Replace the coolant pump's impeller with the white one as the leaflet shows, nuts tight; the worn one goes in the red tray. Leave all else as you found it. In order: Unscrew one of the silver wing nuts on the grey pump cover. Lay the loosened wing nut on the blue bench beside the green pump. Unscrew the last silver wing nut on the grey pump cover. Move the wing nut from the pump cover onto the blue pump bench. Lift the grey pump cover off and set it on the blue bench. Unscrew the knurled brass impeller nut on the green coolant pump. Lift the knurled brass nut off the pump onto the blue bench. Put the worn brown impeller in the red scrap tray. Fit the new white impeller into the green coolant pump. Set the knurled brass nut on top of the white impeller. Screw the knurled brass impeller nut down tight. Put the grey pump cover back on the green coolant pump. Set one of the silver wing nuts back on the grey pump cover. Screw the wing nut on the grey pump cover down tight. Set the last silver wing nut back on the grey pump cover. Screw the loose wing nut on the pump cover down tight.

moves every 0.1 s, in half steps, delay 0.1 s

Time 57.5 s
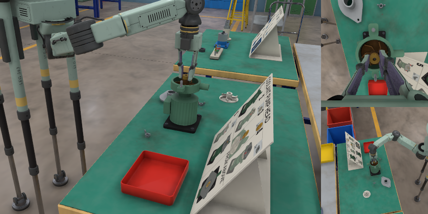C526 R526595513500600500597500475025e442559489

R501498502502390499500
R501498502500390500500
R501498502500390500500e498494501
R500498503500388500500
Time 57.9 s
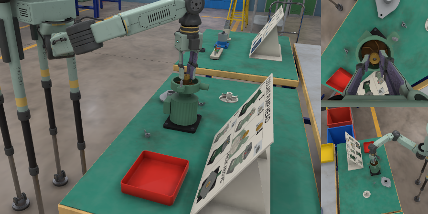C526 R526595513500600500585500552025e442559489

R500498503500390500500
R500498503500396500500
R500498503500432500500
hold
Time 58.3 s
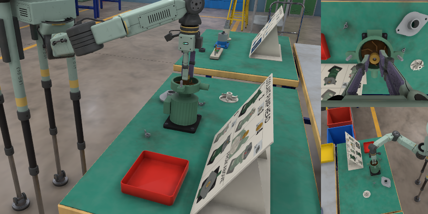C526 R526595513500600500522500598025e443560488

hold
hold
R498498501500512500510
R498498501500528500500
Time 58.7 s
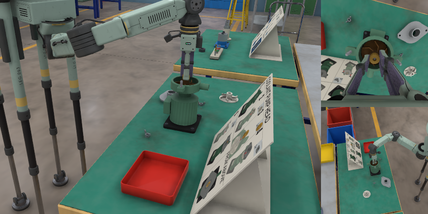C526 R526595513500600500512500599025e443560488

R498500501501562502500
R500502500501594502500
R502500499500608500500e491476505
R500498500500612500500
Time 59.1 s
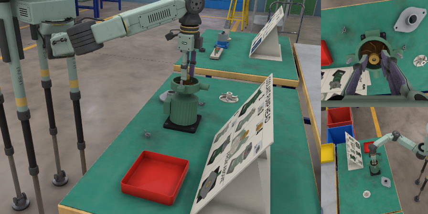C526 R526595513500600500550500586035e442559489

R499498498500610500500
R500500500500610500500
R500502500500612500500
R500500500500610500500
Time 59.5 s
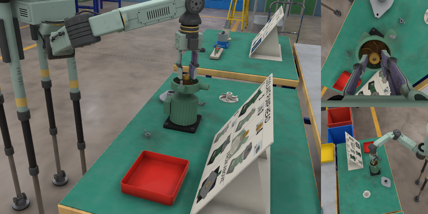C526 R526595513500600500598500522035e441554490

R500500500500610500500
R500500500500610500500
R500500500500610500500e498492501
R500500500500610500500
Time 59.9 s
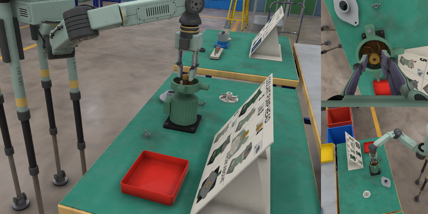C526 R526595513500600500583500445035e439549491

R500500500500610500500e498496501
R500500500500612500500e502506499
R500498500500610500500
R500500500500612500500e500500500
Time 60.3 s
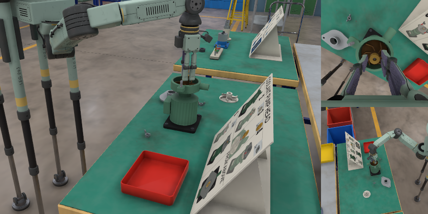C526 R526595513500600500518500402035e439549491

R500500500500608500500e500506497
R500500500500612500500
R500500500500610500500e499502498
R500498500500610500500
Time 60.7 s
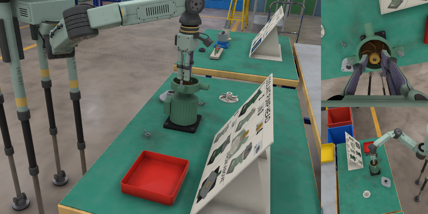C526 R526595513500600500441500420035e439548492

R500502500500612500500e498498501
R500500500500612500500e502504499
R500500500500610500500
R500500500500610500482e498494501
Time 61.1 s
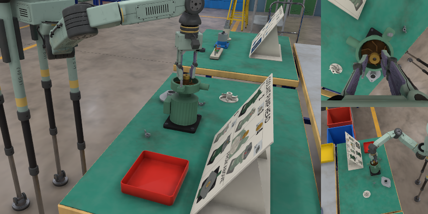C526 R526595513500600500401500488035e439549491

R500500500498612501500
R500500500500602500500
hold
R500500500500498500500
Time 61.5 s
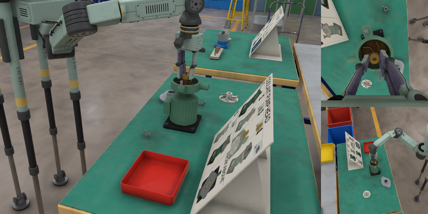C526 R526595513500600500421500561026e438546493

R500498500500444500500e506520492
R500498500500406500500
R500498500500390500500
R500498500500388500500
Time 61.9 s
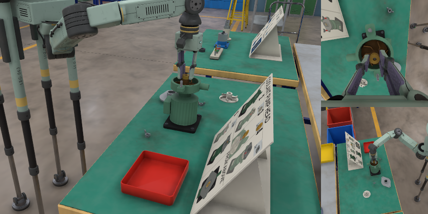C526 R526595513500600500407500535025e439548491

R500498500500390500500
R500498500500390500500
R500498500500390500500
R500498500500388500500
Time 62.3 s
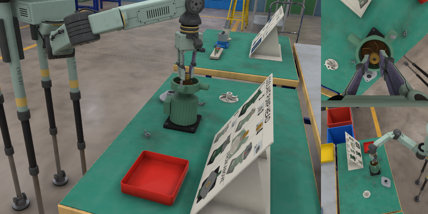C526 R526595513500600500410500457025e440553490

R500498500500390500500
R500498500500390500500
R500498500500388500500
R500498500500388500500e500502500
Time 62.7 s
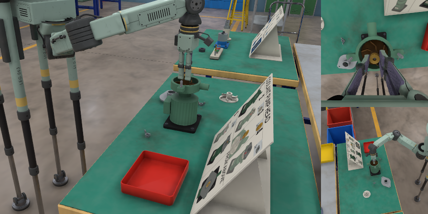C526 R526595513500600500470500405025e442557489

R500498500500388500500
R500498500500392500500
R501498502500388500500e503504500
R501498502502390499500e496488501
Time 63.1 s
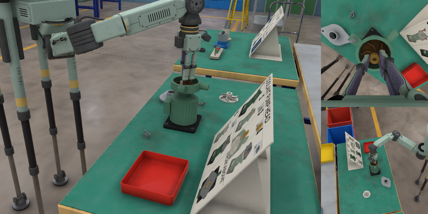C526 R525595513500600500548500412025e442559489

R501498502502390499500
R501498502500388500500
R501498502500390500500e501498502
R501498502500388500500e497490503
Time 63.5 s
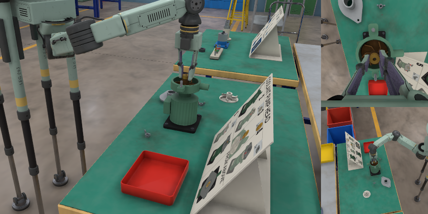C526 R526595513500600500597500474025e442559489

R501498502500388500500
R501498502500388500500
R501498502500388500500e498494501
R501498502501390502500
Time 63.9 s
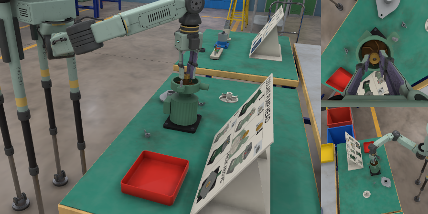C526 R526595513500600500585500553025e442559489

R500498503501390502500e501500502
R500498503500396500500
R500498503500432500500
hold
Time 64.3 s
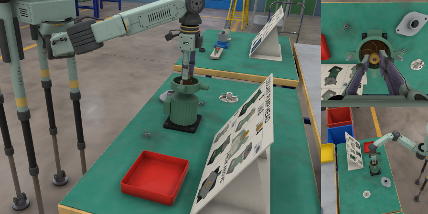C526 R526595513500600500523500597025e442559489

hold
hold
R498500501500512500510
R498500501500530500500
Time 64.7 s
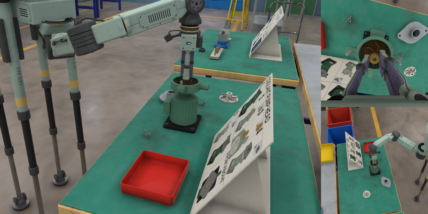C526 R526595513500600500511500599025e443559489

R500500500500562500500
R500500500500592500500
R500500500500610500500
R500500500500610500500
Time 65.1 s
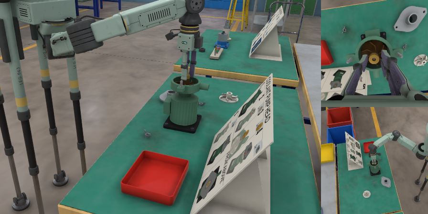C526 R526595513500600500551500586035e442557489

R500500500502610499500
R499498498502610499500
R499498498500612500500
R500500500500612500500
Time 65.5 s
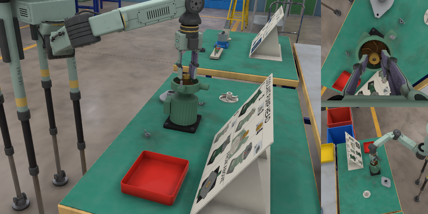C526 R526595513500600500597500523035e440554490

R501500502500610500500
R500500500500610500500
R500500500500610500500e497492503
R500500500502612499500
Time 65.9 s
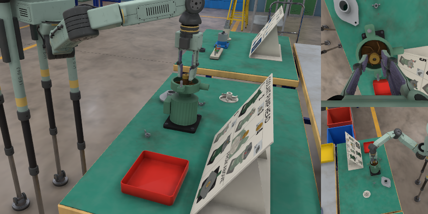C526 R526595513500600500584500445035e439549491

R500500500502610499500e497496500
R500500500500612500500e500506497
R500500500500612500500
R500500500500610500500e500500500
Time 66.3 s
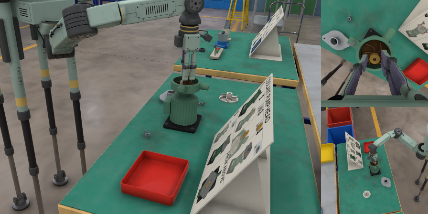C526 R526595513500600500517500401035e439548491

R500498500500610500500e502504499
R500500500500608500500
R500502500501610502500e502504499
R500500500500612500500
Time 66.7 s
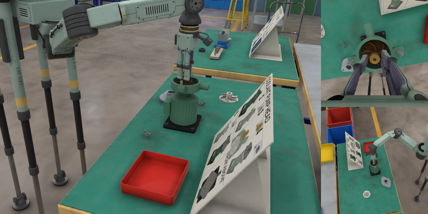C526 R526595513500600500441500419035e439548492

R500500500500612500500e502506499
R500498500500612500500e502506499
R500500500500610500500
R500500500500610500482e502500499
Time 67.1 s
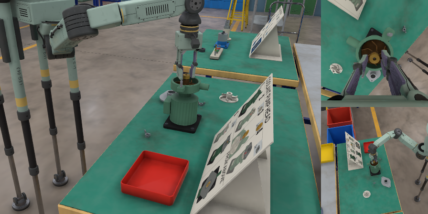C526 R526595513500600500401500488035e439549491

R500500500500610500500
R500502500501602502500e500494503
hold
R500498500500498500500
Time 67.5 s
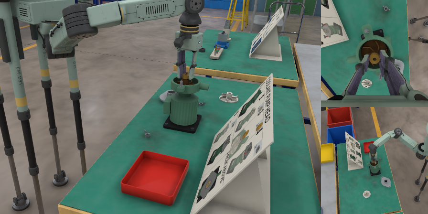C526 R526595513500600500421500562026e439547492

R498498501500442500500
R498498501500408500500
R500498500500392500500
R500498500500388500500
